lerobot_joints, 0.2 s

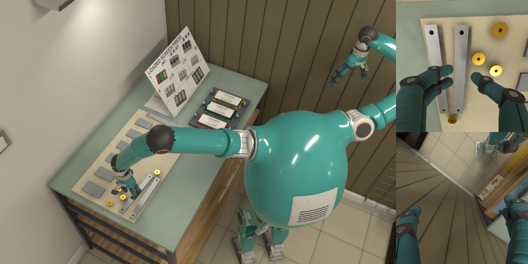R joints -19 109 65 122 -55 106 137, 267 -350 1153, 0 0 -100, 0 100 0, 126, tips 0 -75 146, 12 74 147, -12 74 147. L joints 42 129 -101 99 -37 35 -8, 97 675 866, 0 -1 -100, 72 70 -1, 28, tips 0 23 145, 12 -22 146, -12 -22 147. Torso joints 471. Base. Camera -711 571 2262, 60 -15 -79, -23 -97 0
{"right_j1.pos": -18.9, "right_j2.pos": 109.4, "right_j3.pos": 64.6, "right_j4.pos": 121.8, "right_j5.pos": -55.1, "right_j6.pos": 106.1, "right_j7.pos": 137.2, "right_grip.pos": 100, "right_thumb_x.pos": 0.0, "right_thumb_y.pos": -74.9, "right_thumb_z.pos": 145.6, "right_index_x.pos": 11.5, "right_index_y.pos": 73.6, "right_index_z.pos": 146.7, "right_middle_x.pos": -11.5, "right_middle_y.pos": 73.6, "right_middle_z.pos": 146.7, "left_j1.pos": 42.1, "left_j2.pos": 128.9, "left_j3.pos": -101.0, "left_j4.pos": 99.4, "left_j5.pos": -37.4, "left_j6.pos": 34.8, "left_j7.pos": -8.2, "left_grip.pos": 22, "left_thumb_x.pos": 0.0, "left_thumb_y.pos": 22.9, "left_thumb_z.pos": 145.3, "left_index_x.pos": 11.5, "left_index_y.pos": -21.8, "left_index_z.pos": 146.3, "left_middle_x.pos": -11.5, "left_middle_y.pos": -21.8, "left_middle_z.pos": 146.5, "t1.pos": 471.2, "forward.pos": 0.0, "left.pos": 0.0, "turn_left.pos": 0.0}

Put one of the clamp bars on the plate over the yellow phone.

{"right_j1.pos": -18.9, "right_j2.pos": 109.5, "right_j3.pos": 64.6, "right_j4.pos": 121.8, "right_j5.pos": -55.2, "right_j6.pos": 106.0, "right_j7.pos": 137.2, "right_grip.pos": 100, "right_thumb_x.pos": 0.0, "right_thumb_y.pos": -74.9, "right_thumb_z.pos": 145.6, "right_index_x.pos": 11.5, "right_index_y.pos": 73.6, "right_index_z.pos": 146.8, "right_middle_x.pos": -11.5, "right_middle_y.pos": 73.6, "right_middle_z.pos": 146.8, "left_j1.pos": 40.9, "left_j2.pos": 128.5, "left_j3.pos": -99.6, "left_j4.pos": 100.8, "left_j5.pos": -38.8, "left_j6.pos": 33.6, "left_j7.pos": -5.9, "left_grip.pos": 22, "left_thumb_x.pos": 0.0, "left_thumb_y.pos": 23.0, "left_thumb_z.pos": 145.2, "left_index_x.pos": 11.5, "left_index_y.pos": -21.9, "left_index_z.pos": 146.3, "left_middle_x.pos": -11.5, "left_middle_y.pos": -21.7, "left_middle_z.pos": 146.6, "t1.pos": 471.2, "forward.pos": 0.0, "left.pos": -0.1, "turn_left.pos": 0.0}
